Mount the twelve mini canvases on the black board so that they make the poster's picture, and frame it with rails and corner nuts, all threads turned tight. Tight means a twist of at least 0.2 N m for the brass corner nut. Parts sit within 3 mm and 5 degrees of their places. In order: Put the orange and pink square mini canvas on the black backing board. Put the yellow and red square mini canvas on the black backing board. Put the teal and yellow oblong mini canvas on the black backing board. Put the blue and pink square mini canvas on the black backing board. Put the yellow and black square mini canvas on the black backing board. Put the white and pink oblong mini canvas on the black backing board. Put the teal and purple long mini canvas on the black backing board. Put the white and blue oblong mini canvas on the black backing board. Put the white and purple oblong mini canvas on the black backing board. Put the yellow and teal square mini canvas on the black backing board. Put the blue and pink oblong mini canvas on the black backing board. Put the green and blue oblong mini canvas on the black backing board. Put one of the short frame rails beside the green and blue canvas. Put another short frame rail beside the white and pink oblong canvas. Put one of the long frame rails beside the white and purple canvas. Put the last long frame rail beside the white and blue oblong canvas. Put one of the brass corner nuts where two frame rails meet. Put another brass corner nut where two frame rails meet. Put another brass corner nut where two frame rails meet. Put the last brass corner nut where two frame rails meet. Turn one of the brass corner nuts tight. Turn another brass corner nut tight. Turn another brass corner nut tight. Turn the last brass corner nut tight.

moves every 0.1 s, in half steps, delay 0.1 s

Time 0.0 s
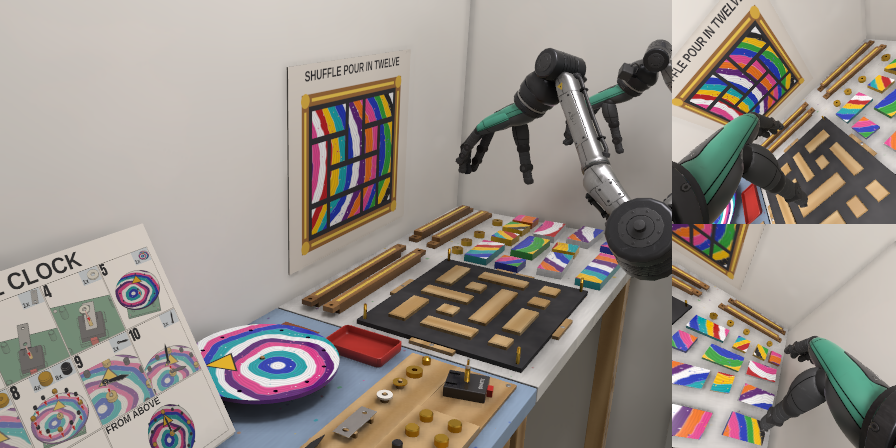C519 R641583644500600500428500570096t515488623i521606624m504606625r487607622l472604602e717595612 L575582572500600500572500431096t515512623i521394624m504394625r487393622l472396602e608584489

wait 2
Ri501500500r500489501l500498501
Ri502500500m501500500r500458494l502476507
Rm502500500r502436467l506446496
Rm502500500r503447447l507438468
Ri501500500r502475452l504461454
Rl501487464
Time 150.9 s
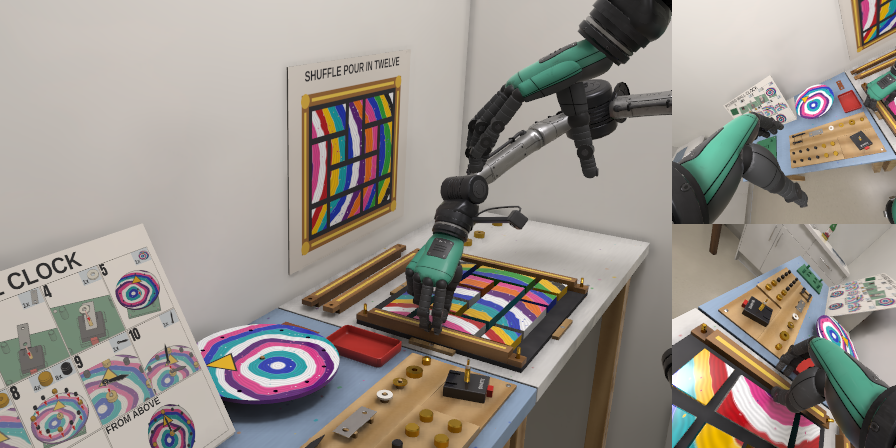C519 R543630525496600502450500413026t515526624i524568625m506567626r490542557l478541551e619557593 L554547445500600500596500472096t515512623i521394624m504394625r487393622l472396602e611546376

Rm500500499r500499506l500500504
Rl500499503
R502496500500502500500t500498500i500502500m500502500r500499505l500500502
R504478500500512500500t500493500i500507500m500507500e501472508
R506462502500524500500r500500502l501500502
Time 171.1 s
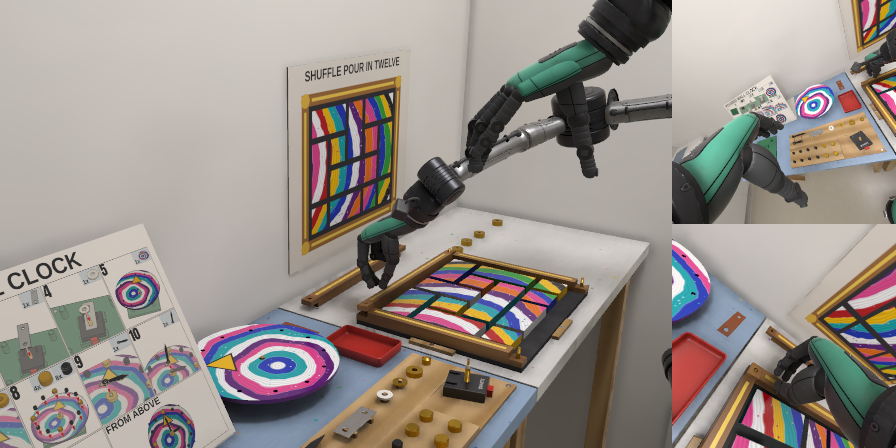C519 R520625552500600501417499556003t515537624i524556625m506556625r490540566l478540560e612558582 L554547445500600500596500472096t515512623i521394624m504394625r487393622l472396602e612546376

R500518500
R500516500
R500506500
R500502500
hold
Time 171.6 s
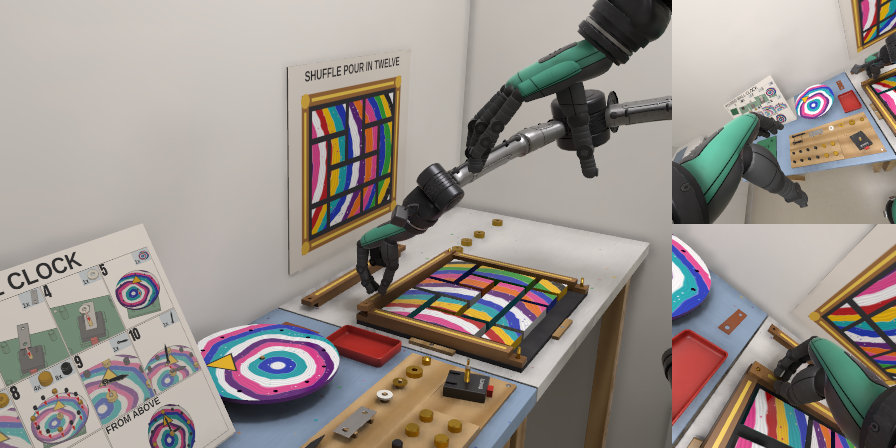C519 R520628552500600501417499556003t515537624i524556625m506556625r490540566l478540560e612560581 L554547445500600500596500472096t515512623i521394624m504394625r487393622l472396602e612546376

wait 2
R500504500
R502508500
R502512500e498498498
R500512502
R500510502
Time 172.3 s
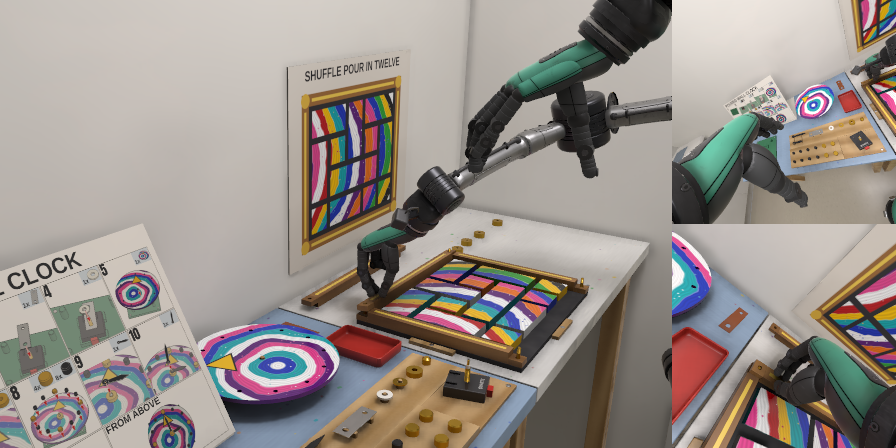C519 R520629552500600501417499556003t515537624i524556625m506556625r490540566l478540560e612560581 L554547445500600500596500472096t515512623i521394624m504394625r487393622l472396602e612546376

R502512500
R500512502500500500500
hold
R500512500
R500512498m501501500
R502512498t501501500
R504512498m500502501
R504512500t501501500i499500500
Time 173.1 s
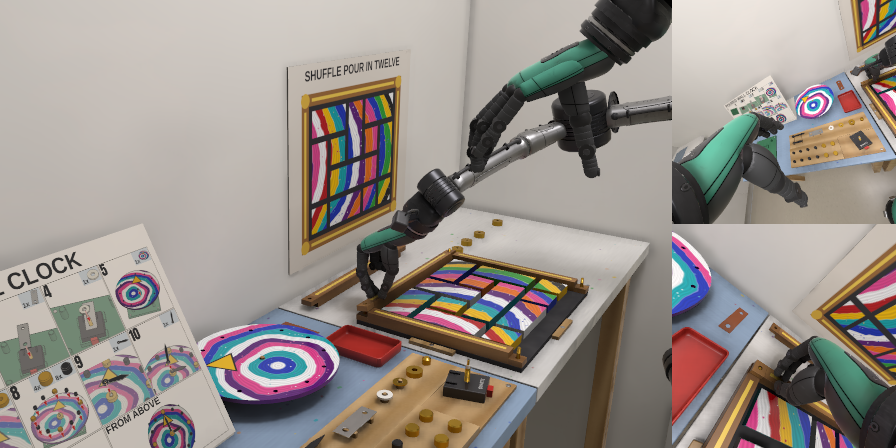C519 R520630552499600501417499556003t515537624i524556625m507556625r490540566l478540560e612560581 L555547445500600500596500472096t515512623i521394624m504394625r487393622l472396602e612546376

R504512502t501501500
R502512504
R500510504
R500498504
R500486502
R500476500t501501500i501500500
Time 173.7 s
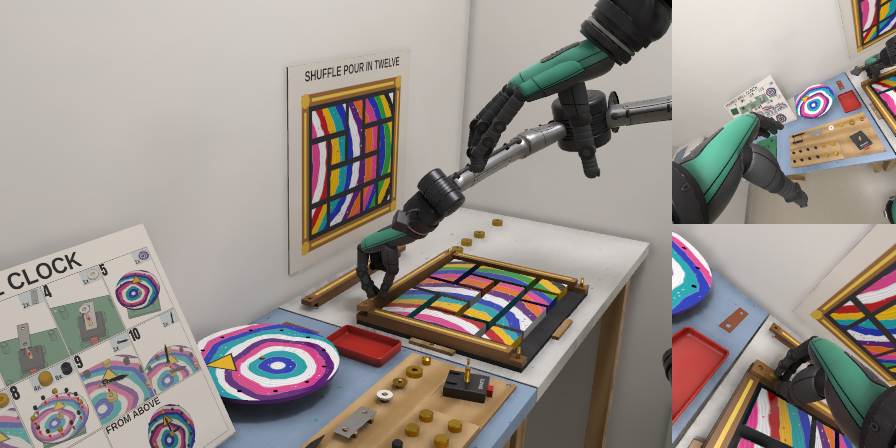C519 R520629552500600501417499556003t515538624i523556625m506557626r490540566l478540560e612560582 L554547445500600500596500472096t515512623i521394624m504394625r487393622l472396602e612546376

R500472498m500499500
R502480500t500499500
hold
hold
hold
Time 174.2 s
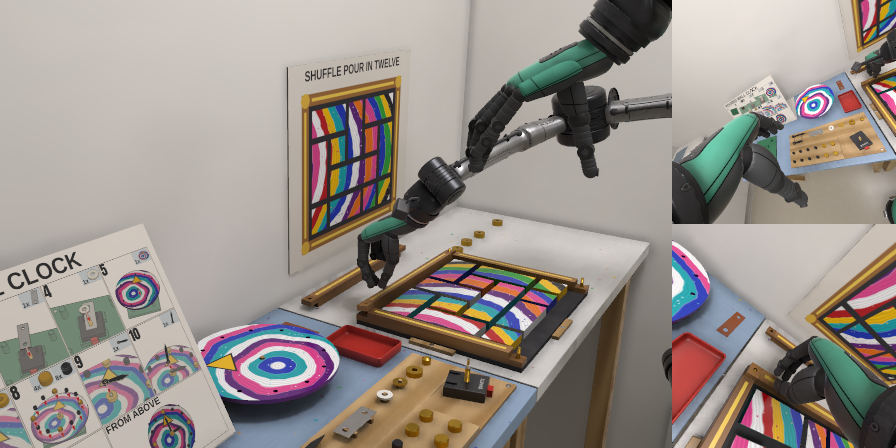C519 R520625553500600501417499556003t516538624i524556625m506556626r490540566l478540560e612558583 L554547445500600500596500472096t515512623i521394624m504394625r487393622l472396602e612546376

hold
hold
R500510498
R500518498
R500516500
R500506502
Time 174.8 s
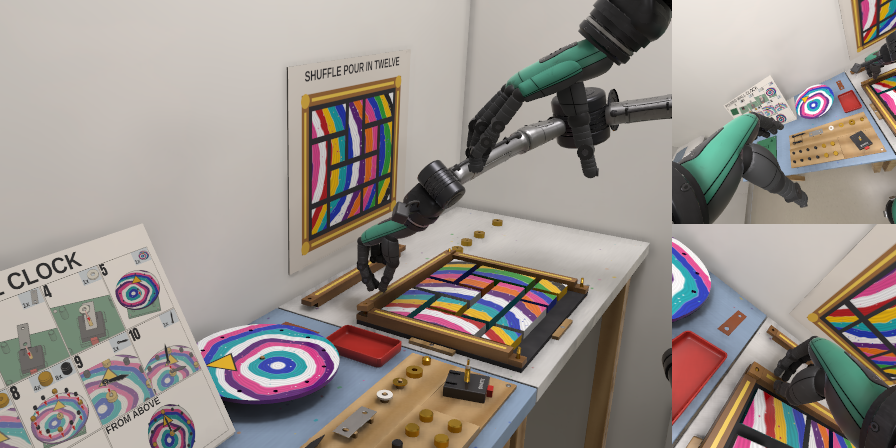C519 R520627552500600501417499556003t515537624i524556625m506556626r490540566l478540560e612559582 L554547445500600500596500472096t515512623i521394624m504394625r487393622l472396602e612546376

R500502500
hold
hold
hold
R500504500
R500508500
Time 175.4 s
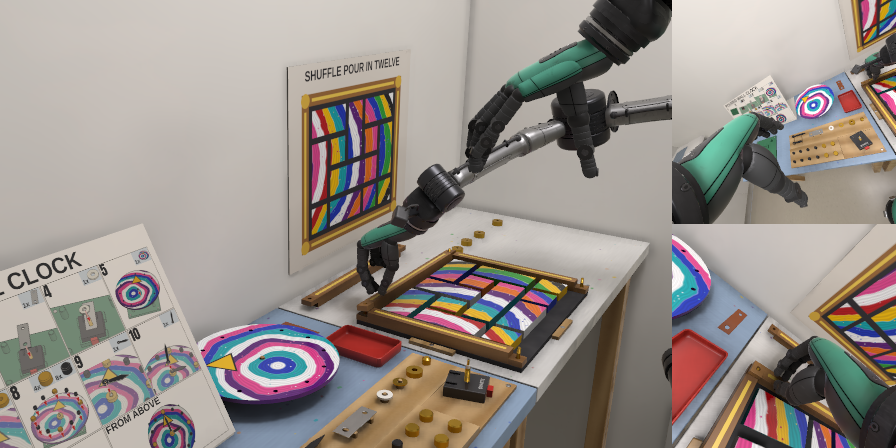C519 R520628552500600501417499556003t515537624i524556625m506556626r490540566l478540560e612560581 L554547445500600500596500472096t515512623i521394624m504394625r487393622l472396602e612546376

R502510500
R502510500
R500512500
R500512500t499500500
hold
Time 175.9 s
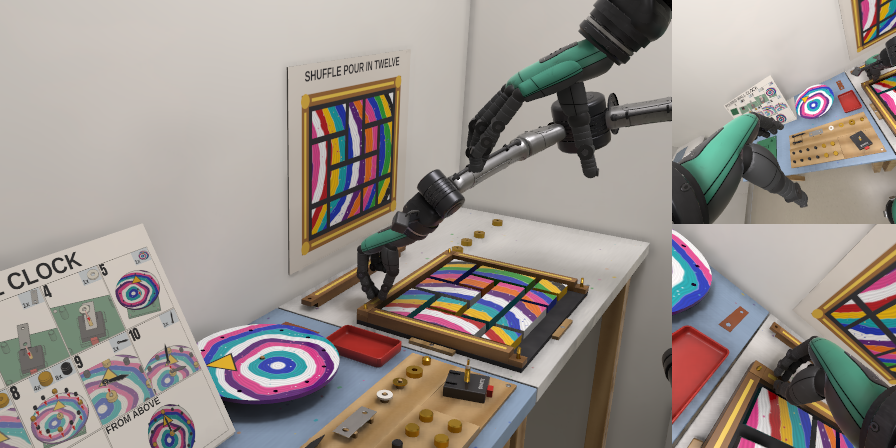C519 R520631552500600501417499556003t515538624i524556625m506556626r490540566l478540560e612561581 L554547445500600500596500472096t515512623i521394624m504394625r487393622l472396602e612546376

R498500502
R498500500m500501500
R500500498
R502500496
R504500498
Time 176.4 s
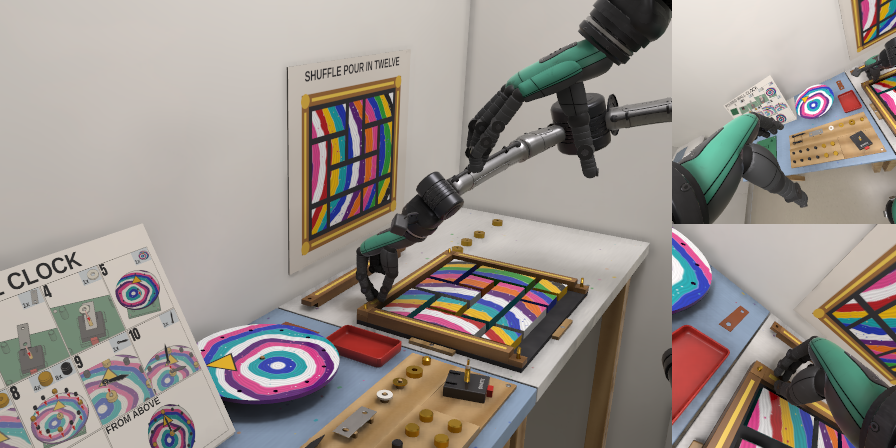C519 R520631552500600501417499556003t515538624i524556625m506556625r490540566l478540560e612561581 L554547445500600500596500472096t515512623i521394624m504394625r487393622l472396602e612546376

R504500500
R504500502
R500500504
R498498504
R498488502
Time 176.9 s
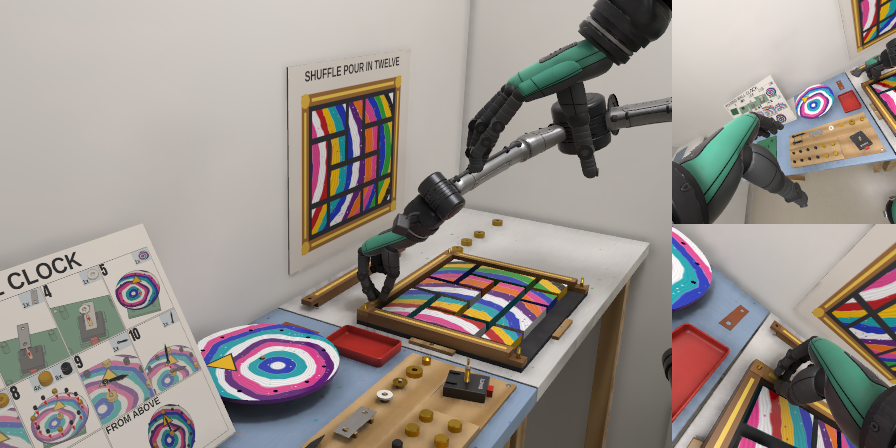C519 R520631553500600501417499556003t515538624i524556625m506556625r490540566l478540560e612561581 L554547445500600500596500472096t515512623i521394624m504394625r487393622l472396602e612546376

R498474498e498482504
R500468498
R500470500
R500482500
hold
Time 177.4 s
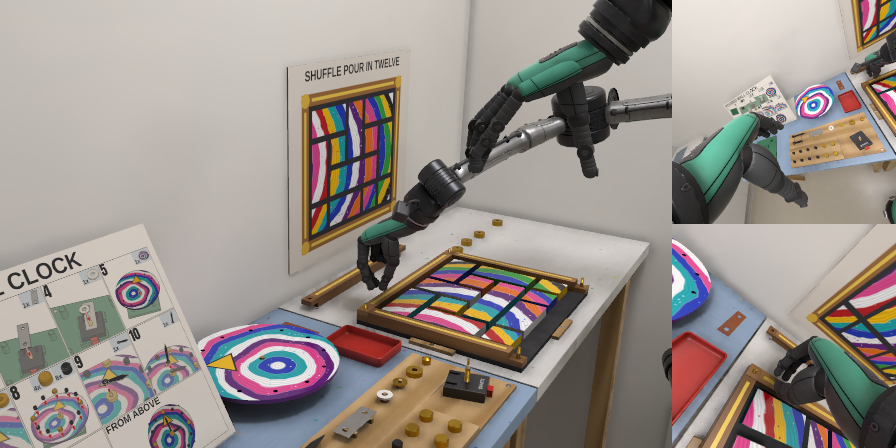C519 R520625552499600501417499556003t515538624i524556625m506556625r490540566l478540560e612558582 L554547445500600500596500472096t515512623i521394624m504394625r487393622l472396602e612546376

hold
hold
hold
R497500536t500494500i500506500m500506500
R492500576t500489500i500512500m500511500
R489498615t500484500i500516500m500516500
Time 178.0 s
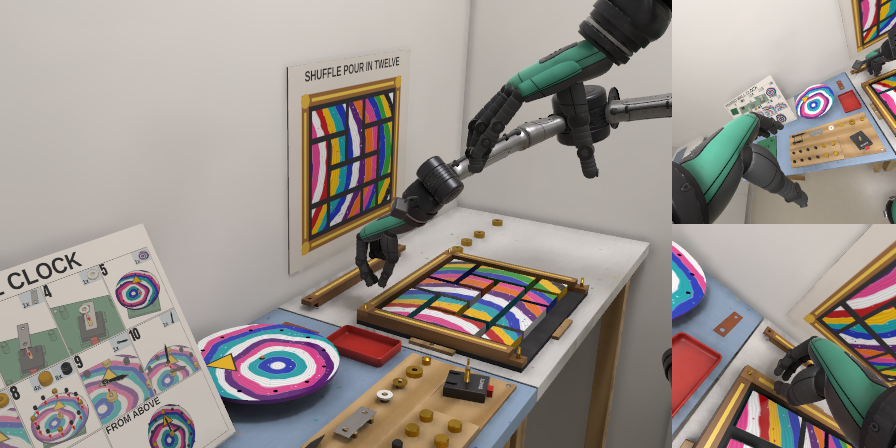C519 R519625559500600501417499556013t515533624i524561625m506561625r490540566l478540560e613558585 L554547445500600500596500472096t515512623i521394624m504394625r487393622l472396602e612546376

R488498631500498500500t500482500i500518500m500518500e527492542
R485502641t500486500i500513500e523492536
R486508631e518500523
R491530592e508516505
R496544548500500502500e502522494
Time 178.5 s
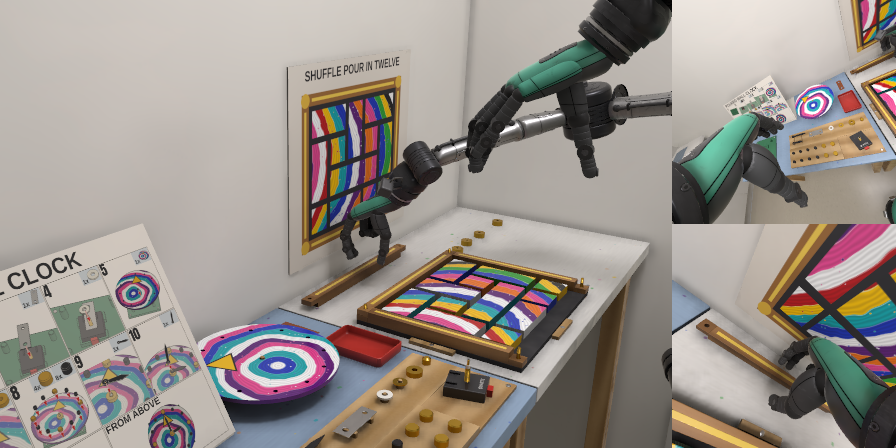C519 R516627591500600501417500555049t514515624i524579625m506579625r490540566l478540560e618558592 L554547446500600500596500472096t515512623i521394624m504394625r487393622l472396602e612546376

R499538514
hold
R498502498
hold
hold
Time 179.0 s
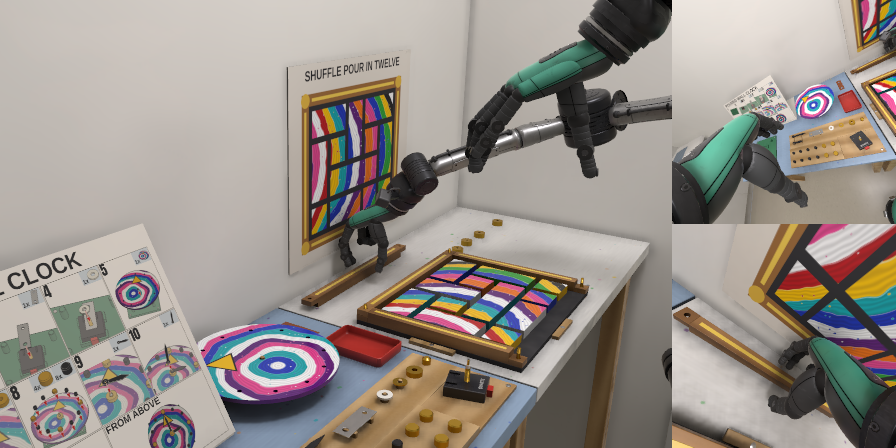C519 R516632592500600501417499555050t515514624i524579625m506579625r490540566l478540560e618561591 L554547445500600500596500472096t515512623i521394624m504394625r487393622l472396602e612546376

hold
R500514500
R500528500
R502526500
R500512502
hold
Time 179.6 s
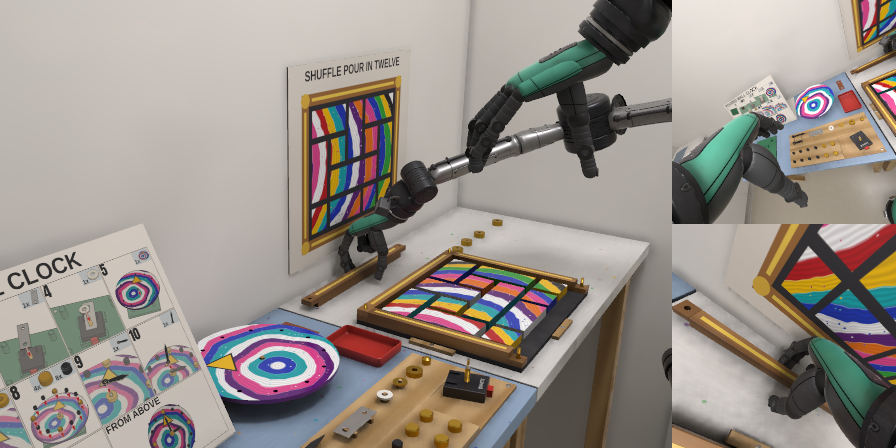C519 R516637593500600501417499555050t515514624i524579625m506579625r490540566l478540560e617563589 L554547445500600500596500472096t515512623i521394624m504394625r487393622l472396602e612546376

hold
hold
Rt500506500i500495500m500495500
hold
Ri500495500m500495500
Rt501503500i500499500m500499500
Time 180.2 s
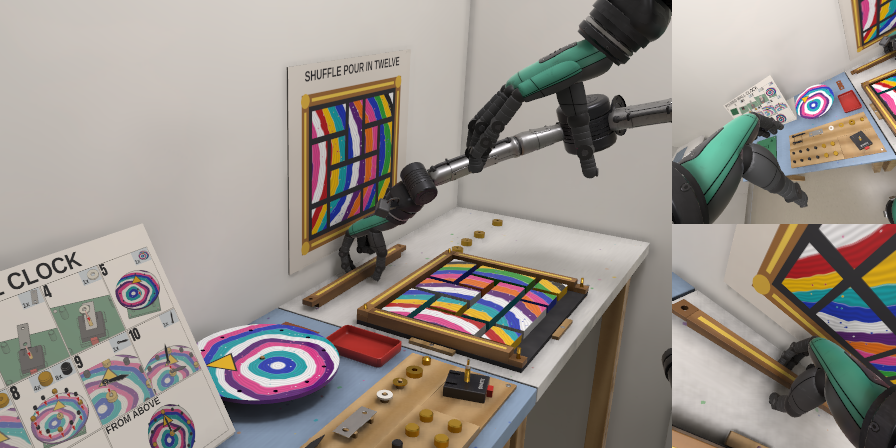C519 R515637593500600501417499555040t515519624i524575625m506575625r490540566l478540560e617563589 L554547445500600500596500472096t515512623i521394624m504394625r487393622l472396602e612546376

Rt501510499i499496500m500495499r500500498l501500498
Rt501517497i499492499m500492498r500500497
Rt501517496i499491498m500491497l501500497
Rt499493501i500502500m500502501r500500502l500500501
Rt499486502m500506502r500500502
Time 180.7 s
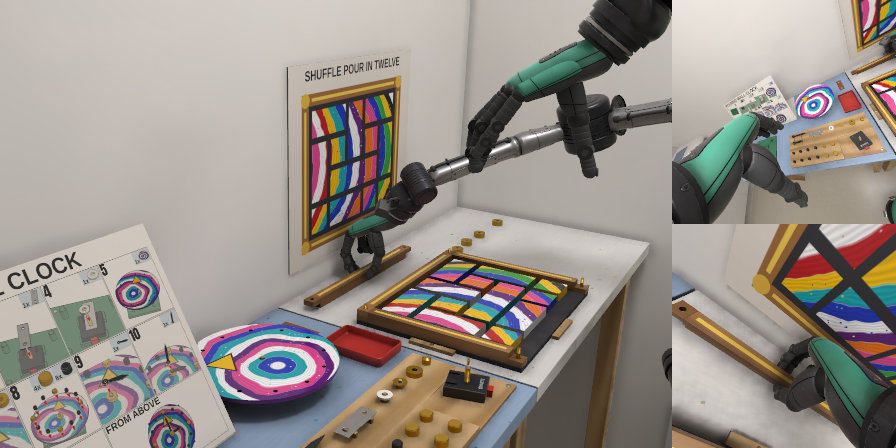C519 R515637593500600501417499555020t516533622i523568624m506568624r490540564l479540557e617563589 L554547445500600500596500472096t515512623i521394624m504394625r487393622l472396602e612546376

Rt499484502i501506501m500507502
Rt500494501i501502501m500502501r500500501
Rt500506500i500496500m500495500
Rt500507500
Rt500507500i500494500m500494500
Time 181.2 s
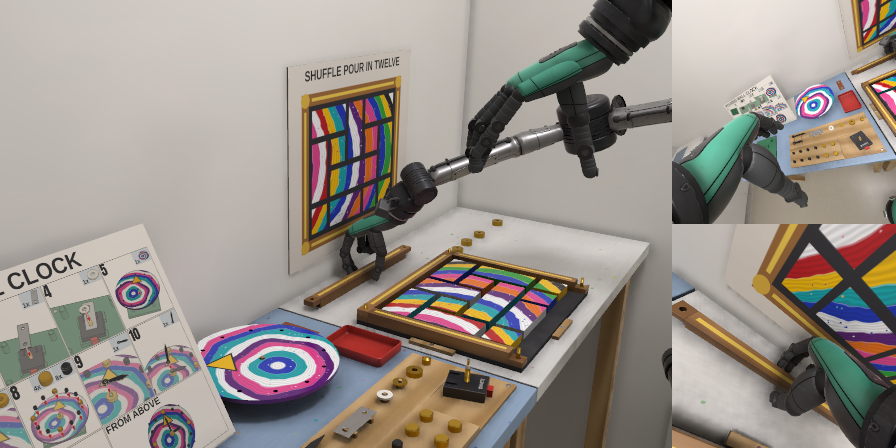C519 R515637593500600501417499555031t515524624i524570625m506570626r490540566l479540559e617563589 L554547445500600500596500472096t515512623i521394624m504394625r487393622l472396602e612546376

Rt500505500i500495500m500494500
Rt500504500i500495500m500494500
Rt500505500i500494500m500494499
Rt500504500i500495500m500494499
Rt500500499i500495500m500499500
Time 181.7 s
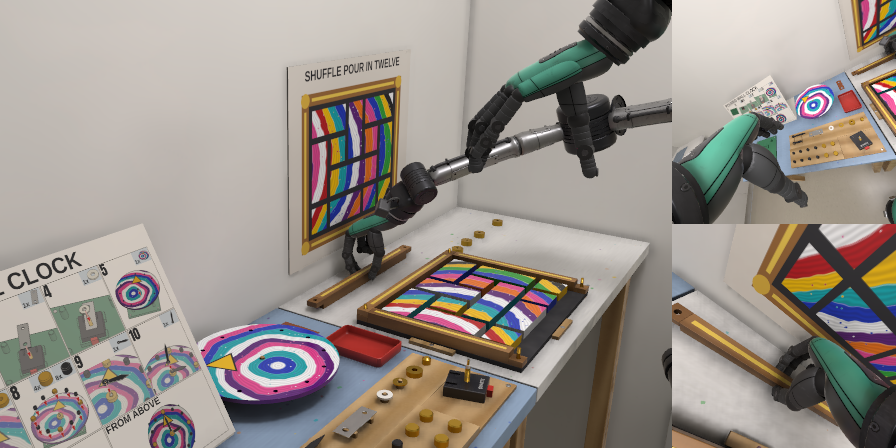C519 R515637593500600501417499555019t515529625i524563626m506563626r490540566l479540559e617563589 L554547445500600500596500472096t515512623i521394624m504394625r487393622l472396602e612546376

Rt501505498i499498499m500497499
Rt501514496i499495498m500494497r500500498l500500498
Rt502523493i499492497m499490496r500500497
Ri499491497m499490496l501500497
R502482498t502521493i498490497r500500497
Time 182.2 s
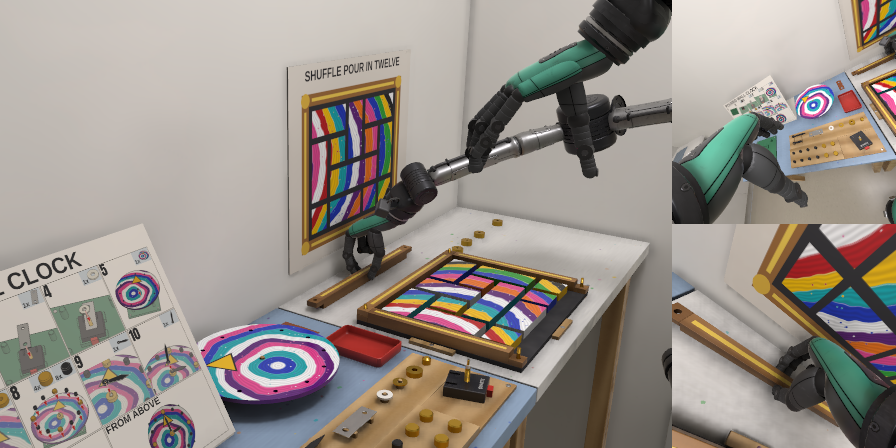C519 R515637593500600501417499555017t515530624i524562625m506562625r490540563l479540557e617563589 L554547445500600500596500472096t515512623i521394624m504394625r487393622l472396602e612546376

R502452498m500489495r500500497l501501498
R519430487l500500498
R547428470r500500497l500500498e536458557
R578446450e549464564
R601472436498500498500r500500497l500501498e556476559
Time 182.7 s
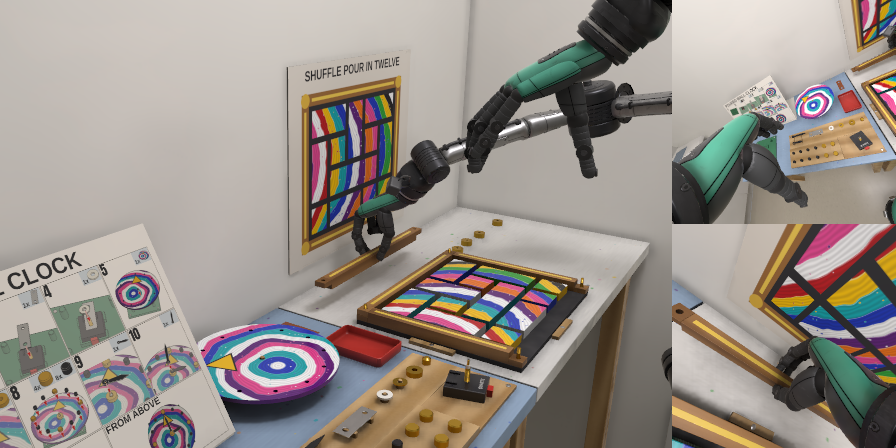C519 R524623587499600502417498555017t515531624i523562625m507562625r491540560l479540554e624555600 L554547445500600500596500472096t515512623i521394624m504394625r487393622l472396602e612546376

R614492429e554490548 Le498502502
R616498425e551496540
R616502425r499501499l500501498e540500529
R614500425e534502523
R616500425e529504516
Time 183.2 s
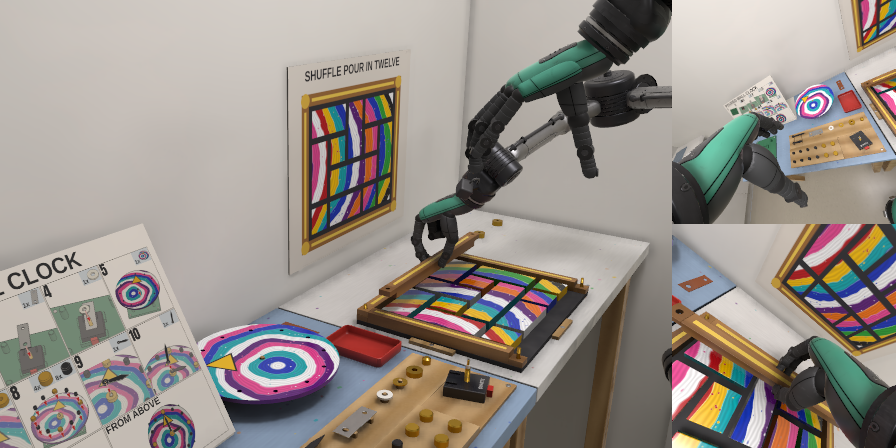C519 R552622569498600501417498555017t515531624i523562625m507562625r490540557l478541551e637554610 L554547445500600500596500472096t515512623i521394624m504394625r487393622l472396602e611546376

R616500425r500502499e521506512
R616500425500502498500e512510505
R616500425e502516498
R616500425e494520494
R614504427e485526485
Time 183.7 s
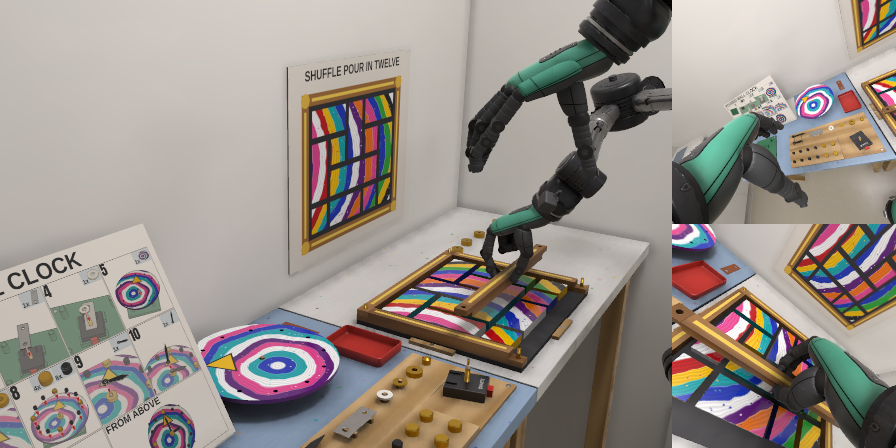C519 R582622550498600502417497556017t515531624i523562625m507562625r490542556l478542551e640557611 L554547445500600500596500472096t515512623i521394624m504394625r487393622l472396602e611546376

R593518439e479530480
R557536462
R527542482
R510526495
hold
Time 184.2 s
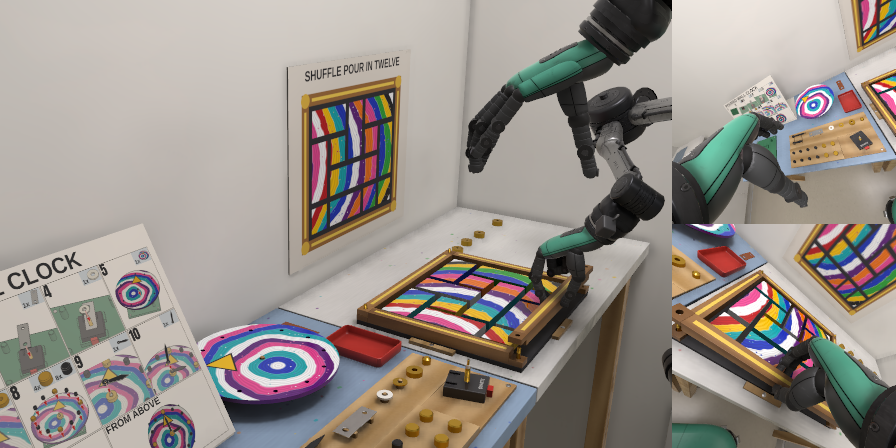C519 R595629541499600502417498556017t515531624i523562625m507562625r490542556l478542551e637564607 L554547445500600500596500472096t515512623i521394624m504394625r487393622l472396602e611546376

hold
hold
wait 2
R500504500500498502500
R500510500500496502500
R500508502500496502500
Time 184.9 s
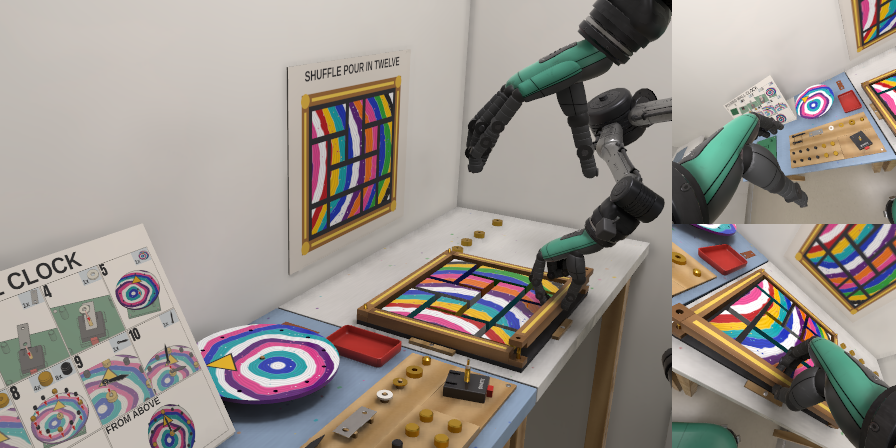C519 R595630541498600501417497555017t515531624i523562625m507562625r490542556l478542551e637564607 L554547445500600500596500472096t515512623i521394624m504394625r487393622l472396602e611546376

R500502502
R500502500
R500506498
R500508498
R500508500
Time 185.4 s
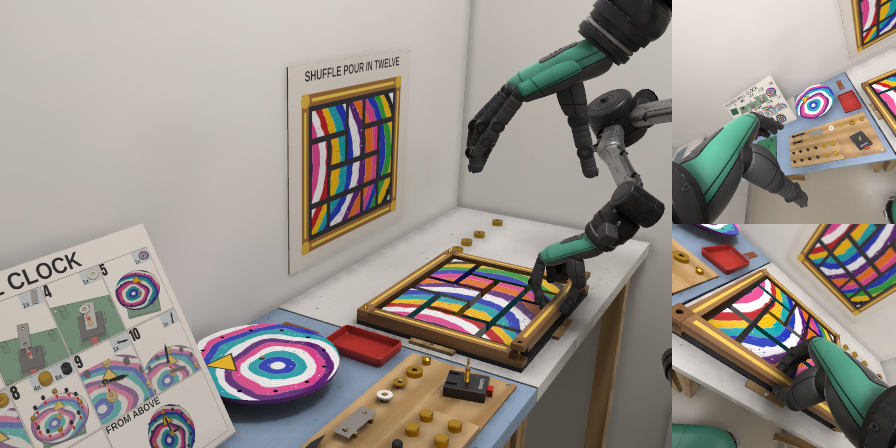C519 R595631541497600501416497554017t515531624i523562625m507562625r490542556l478542551e638565607 L554547445500600500596500472096t515512623i521394624m504394625r487393622l472396602e611546376

R502506500
R502504500
hold
hold
hold
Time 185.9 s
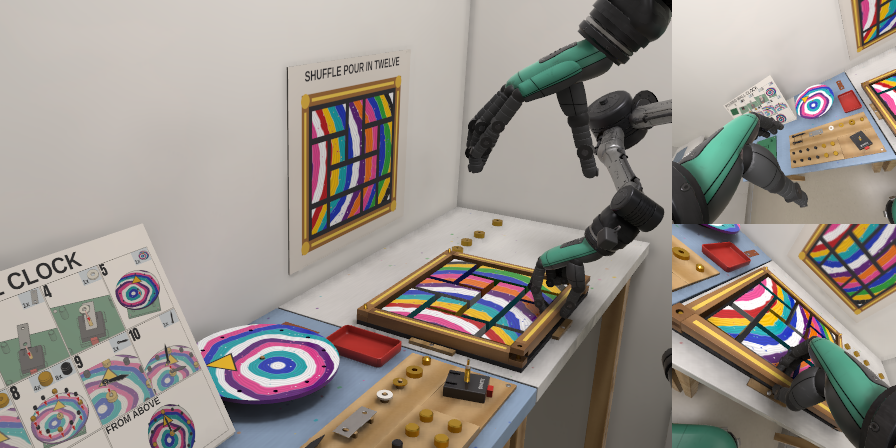C519 R595633541497600501416497554017t515531624i523562625m507562625r490542556l478542551e638565607 L554547445500600500596500472096t515512623i521394624m504394625r487393622l472396602e611546376

R500502500
R498504500502502500500
hold
R500500500
R500500500
hold
Rt501520493i499490496r500501499
hold
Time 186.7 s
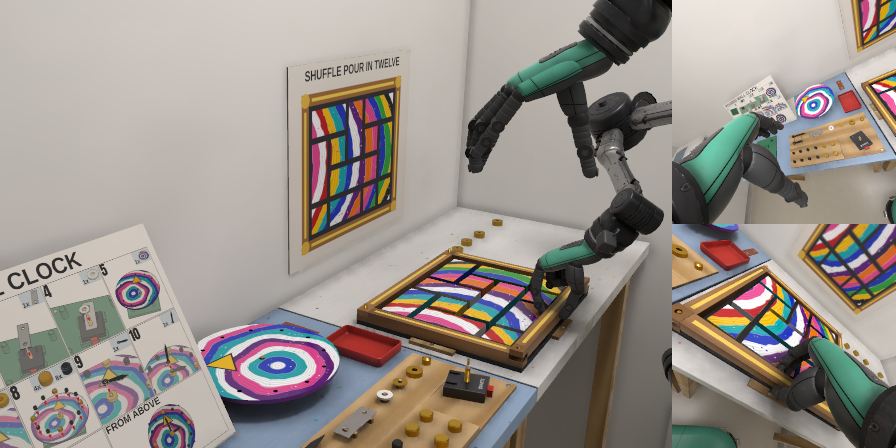C519 R595634541497600502417496555017t515530624i523562625m507562625r490542556l478542551e637566607 L554547445500600500596500472096t515512623i521394624m504394625r487393622l472396602e611546376

hold
R500500500
R500502500
hold
hold
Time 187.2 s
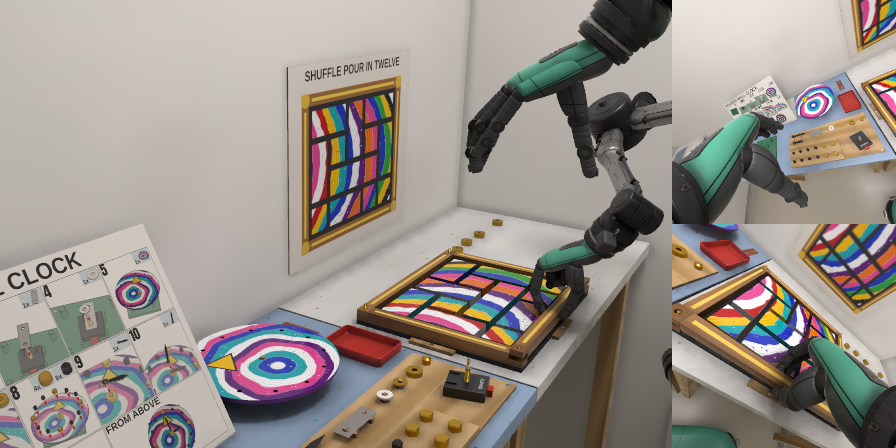C519 R595634541497600502417496555016t515530624i523562625m507562625r490543556l478542551e637566607 L554547445500600500596500472096t515512623i521394624m504394625r487393622l472396602e611546376

hold
hold
R502502500
hold
hold
R500502500
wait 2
Rt500511497i500495499m499495498
R500498500t500499500i500499500m500499500
R500496500i500501500m500501500
R500494500t500499500i499502500m500502500
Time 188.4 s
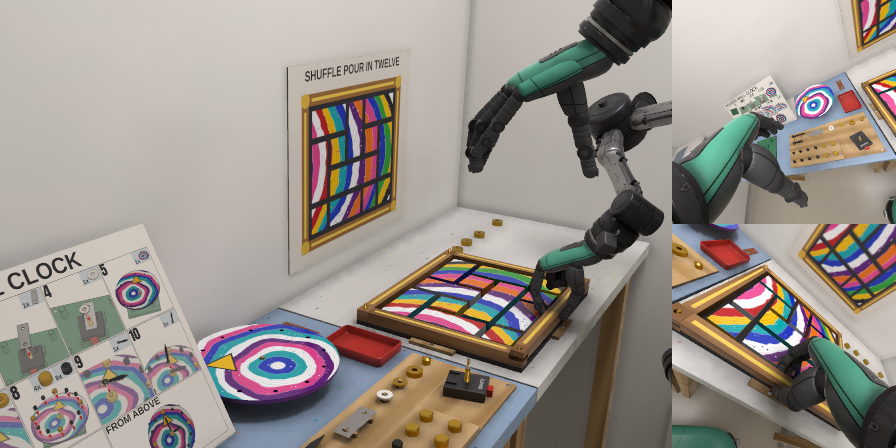C519 R595634541497600502417496555019t515529624i524563625m506562625r490543556l478542551e637566607 L554547445500600500596500472096t515512623i521394624m504394625r487393622l472396602e611546376

R500492500t500499500i500502500m500502500
R500490500t500498500i500502500m500503500
R500488500m500503500r500499501l500500501
R500484500r500498504l500499504
Ri500501500l500499503
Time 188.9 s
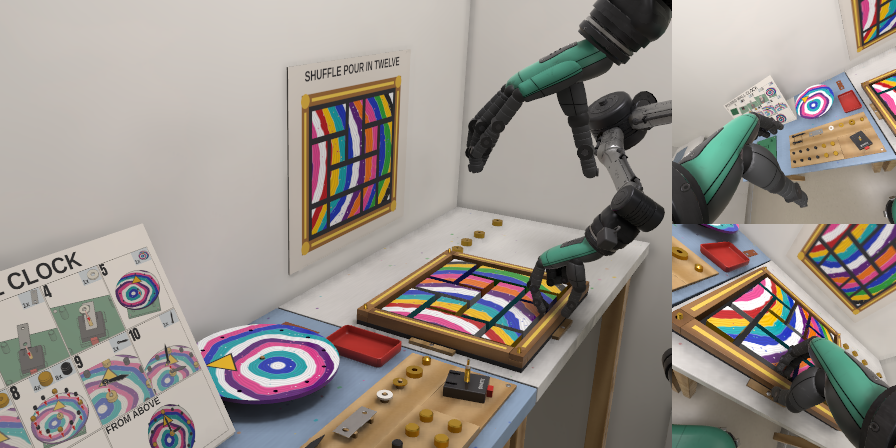C519 R595632541497600502417496555024t515527624i524565625m506566625r490542556l478542551e637565607 L554547445500600500596500472096t515512623i521394624m504394625r487393622l472396602e611546376

Ri500501500m500501500r500499507l501498506
Ri500501500r500499505l500499503
Ri500501500r500499504l500500503
R500496502t500497500i500503500m500503500r500500502l500500502e496490502
R501480518t500495500i500505500m500505500r500500502
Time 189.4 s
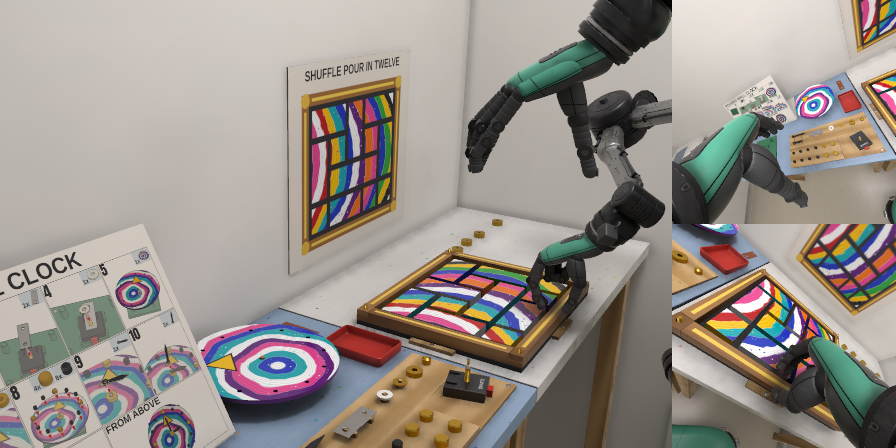C519 R595631541497600502417497555026t515526624i524567625m506567625r490540564l478540557e637564607 L554547445500600500596500472096t515512623i521394624m504394625r487393622l472396602e611546376

R501464540
R504472579l500500501
R505488613
R506498633
R505498635
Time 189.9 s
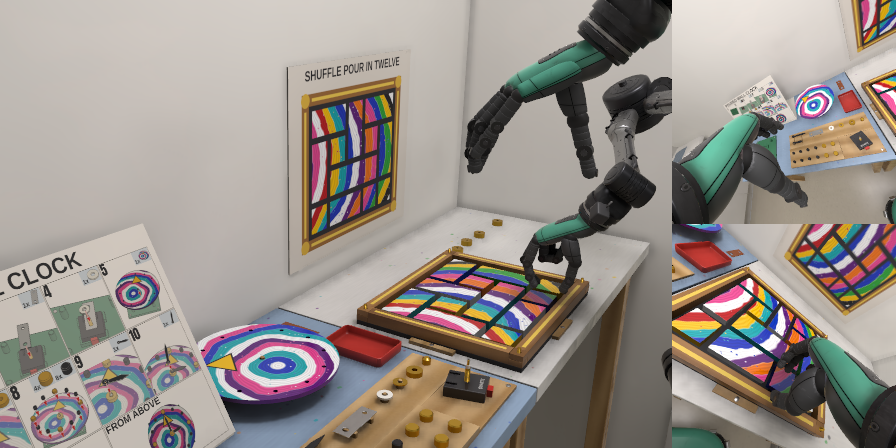C519 R596626559498600502417497555035t514522624i524572625m506572625r490540566l478540559e660555619 L554547445500600500596500472096t515512623i521394624m504394625r487393622l472396602e611546376

R505500635500500500500
R505500635
R505498635
R505498635
R505498635498500500500
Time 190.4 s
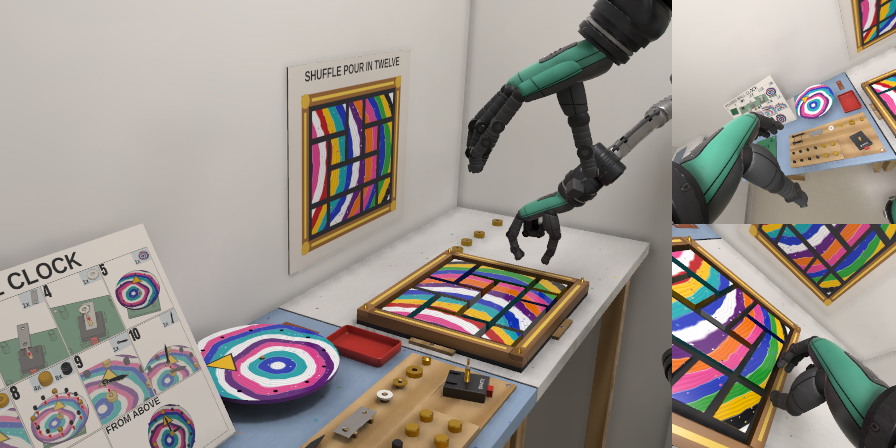C519 R597626594499600502416498555035t514521624i524572625m506572625r490540566l478540559e690547620 L554547445500600500596500472096t515512623i521394624m504394625r487393622l472396602e611546376

R505500635
R505500637
R505500637e523496492
R505498635e514502495 Le502500500
R505498635
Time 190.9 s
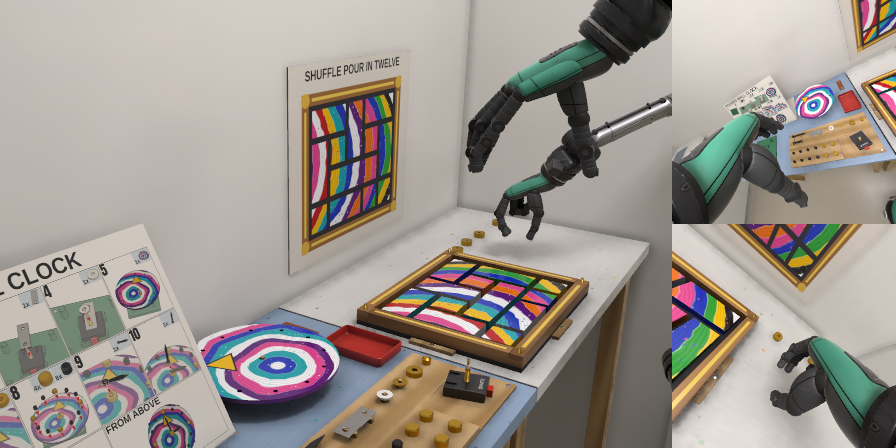C519 R599626628499600500416499555035t514521624i524572625m506572625r490540566l478540559e699545617 L554547445500600500596500472096t515512623i521394624m504394625r487393622l472396602e611547376

R505498637502502500500
R507502635
R505498635
R507500635
R508512629
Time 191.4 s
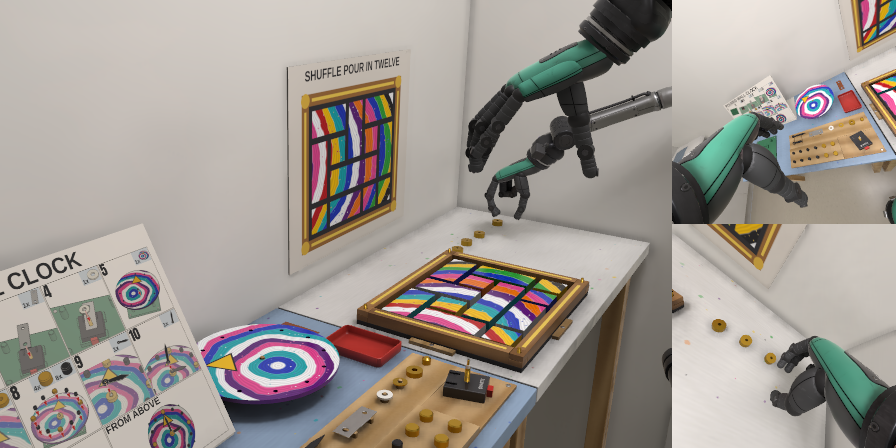C519 R600626663500600500417500555035t514521624i524572625m506572625r490540566l478540559e692546619 L554547445500600500596500472096t515512623i521394624m504394625r487393622l472396602e611546376

R507526615
R504544575502502498500
R503552534
R501540508
R502518500
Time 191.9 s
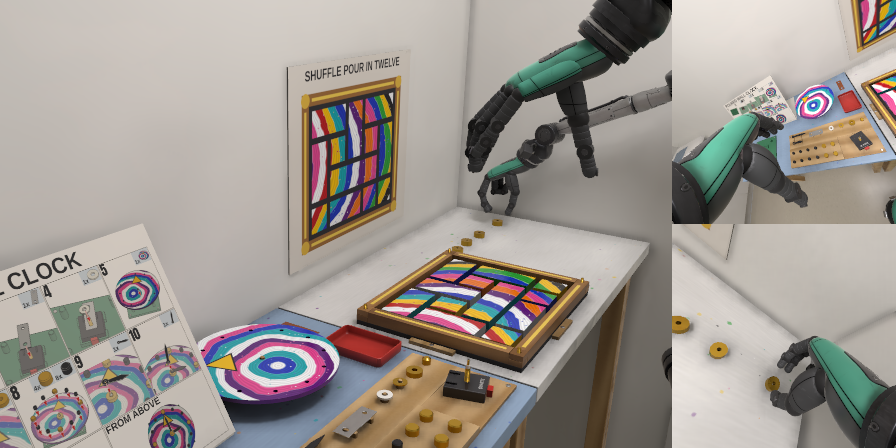C519 R601634683500600499417500555035t514521624i524572625m506572625r490540566l478540559e679550621 L554547446500600500596500472096t515512623i521394624m504394625r487393622l472396602e611546376

hold
hold
hold
hold
hold
hold
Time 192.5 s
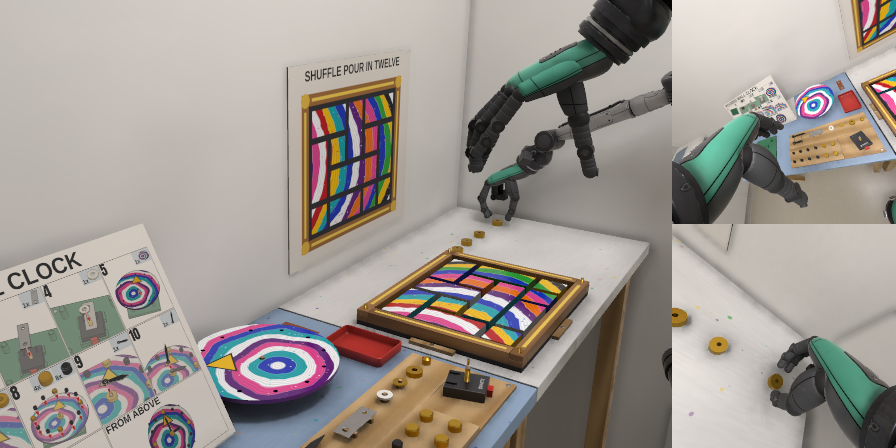C519 R601636683500600500417500555035t514521624i524572625m506572625r490540566l478540559e679550621 L554547445500600500596500472096t515512623i521394624m504394625r487393622l472396602e611546376

R498500500
hold
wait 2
R502512498
R502522498
R500520498
